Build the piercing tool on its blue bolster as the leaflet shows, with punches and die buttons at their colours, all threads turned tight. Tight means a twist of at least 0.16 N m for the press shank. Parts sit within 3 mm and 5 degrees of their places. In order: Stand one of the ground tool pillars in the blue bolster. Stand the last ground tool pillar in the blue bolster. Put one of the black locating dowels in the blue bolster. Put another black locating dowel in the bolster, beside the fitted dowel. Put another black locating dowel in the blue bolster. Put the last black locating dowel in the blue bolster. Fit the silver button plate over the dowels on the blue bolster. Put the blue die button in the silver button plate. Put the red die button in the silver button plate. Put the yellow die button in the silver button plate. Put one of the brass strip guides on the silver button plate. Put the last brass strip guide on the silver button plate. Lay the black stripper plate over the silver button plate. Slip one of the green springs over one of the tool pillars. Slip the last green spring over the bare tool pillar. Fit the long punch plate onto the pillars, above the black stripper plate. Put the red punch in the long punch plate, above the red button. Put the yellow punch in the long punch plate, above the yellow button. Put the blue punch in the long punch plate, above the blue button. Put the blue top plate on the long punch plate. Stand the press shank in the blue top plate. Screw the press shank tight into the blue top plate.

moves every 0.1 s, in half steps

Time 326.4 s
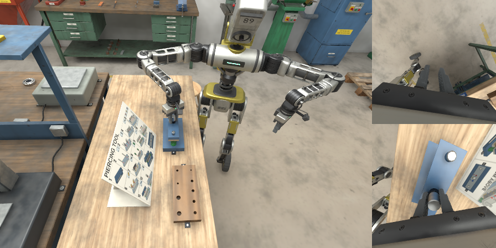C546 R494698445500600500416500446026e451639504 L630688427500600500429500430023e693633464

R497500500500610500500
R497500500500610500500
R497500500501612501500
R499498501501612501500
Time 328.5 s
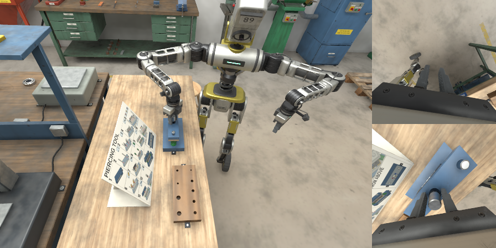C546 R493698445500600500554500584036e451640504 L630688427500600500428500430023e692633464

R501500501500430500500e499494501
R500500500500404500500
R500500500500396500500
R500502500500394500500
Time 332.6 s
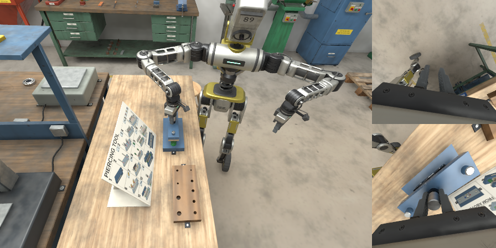C546 R494698445500600500454500411026e451639504 L630688427500600500428500430023e693632464

R499500499500610500500
R499500499500610500500e500498500
R499500499501610501500
R499500499501610501500
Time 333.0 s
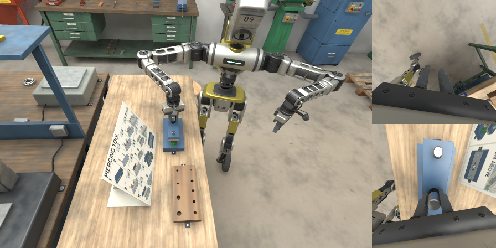C546 R494698445500600500404500472026e451639504 L630688427500600499429499430023e693632464

R499500499500608500500
R499500499500608500500
R499500499500610500500e501494496
R499500499501610501500
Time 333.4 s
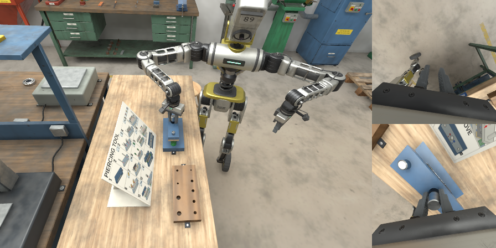C546 R494698445500600500412500548026e451639504 L630688427500600499428500430023e693633464

R499500499501610501500
R499498499499612501500
R500500500499614501500
R500500500501600501500
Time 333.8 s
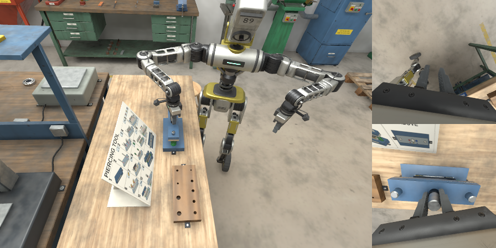C546 R493698445500600500473500596026e451640504 L630688427500600499428500430023e692633464

R500500500501578501500
R500500500500556500500
R500500500500540500500
R500500500500528500500
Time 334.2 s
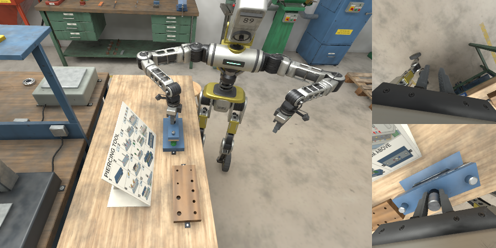C546 R493698445500600500517500598026e451640504 L630688427500600500428500430023e692633464

R500500500500518500500
R500500500500512500500
hold
hold
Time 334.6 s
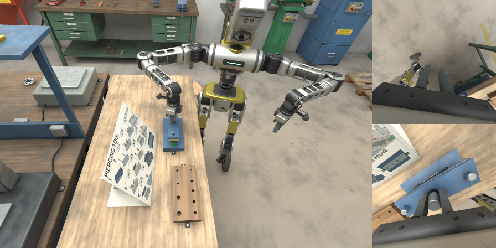C546 R494698445500600500524500597026e451640504 L630688427500600500428500430023e693633464

R499500499500504500521
hold
hold
hold
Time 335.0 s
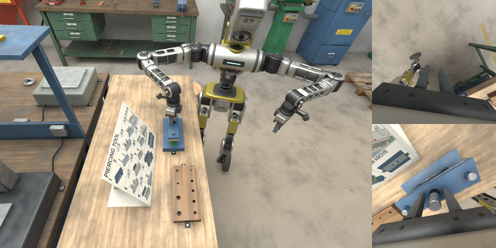C546 R493698445500600500526500597047e451640504 L630688427500600500428500430023e692633464

R501496501
R501486501e499488501
R500472500
R500458500
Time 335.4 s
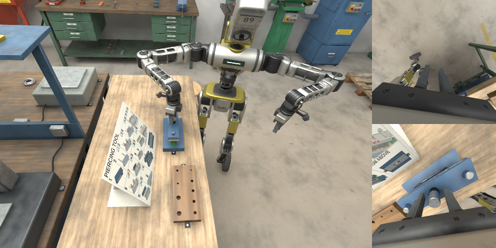C546 R493695445500600500526500597047e451638504 L630688427500600500428500430023e692633464

R501448501500498500500
R504448504500492500500
R509456508500486500504
R515470516501474499500
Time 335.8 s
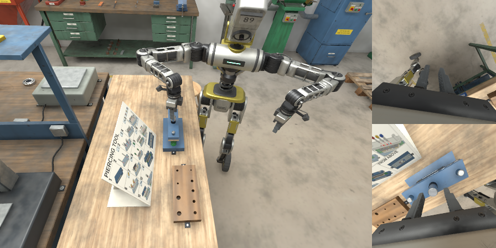C546 R494685446500600500521500598051e451636504 L630688427500600500428500430023e692633464

R519482523500462500510
R525488531501452501500
R531486534500446500509
R533486535501442499500
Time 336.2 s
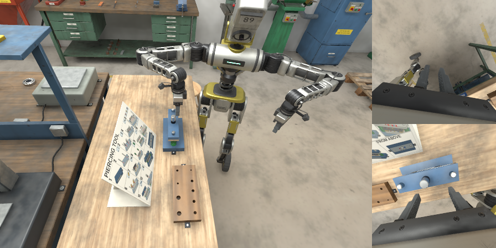C546 R500681452500600500488500599070e451635505 L630688427500600500428500430023e692633464

R531488537501442499507
R528488534500448500500e501490501
R525490529500456500503
R519492520500468500500
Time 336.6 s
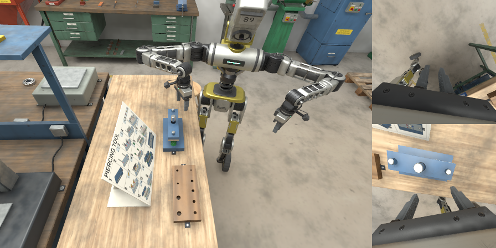C546 R506679459500600500451500587080e451633505 L630688427500600500429500430023e692632464

R512496514500478500500
R505498507
R503500503501496499500
R500500500
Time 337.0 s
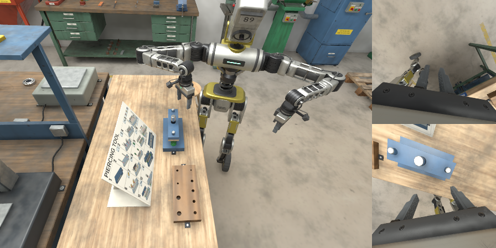C546 R507678461500600500442500582080e451633505 L630688427500600500428500430023e692632464

hold
hold
hold
hold
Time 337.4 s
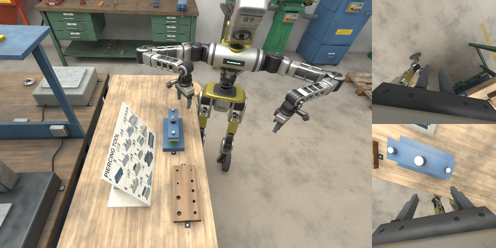C546 R507678461500600500442500582080e451633505 L630688427500600500428500430023e693632464

hold
hold
hold
hold
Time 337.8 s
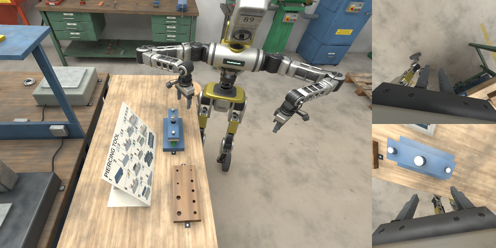C546 R507678461500600500442500582080e451633505 L630688427500600500428500430023e693632464

done
